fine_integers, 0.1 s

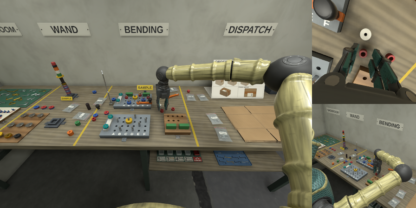R 771 45 827, 1 0 -100, 24 -97 0, 37. Base. Head 7 37. Camera 137 10 1321, 79 10 -60, 12 -99 0
77097,4493,82719,-31170,-3758,-127,3709,0,0,0,1213,6443

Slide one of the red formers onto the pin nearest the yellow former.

76806,4534,81794,-31170,-3756,-127,3709,-1,1,2,1213,6443
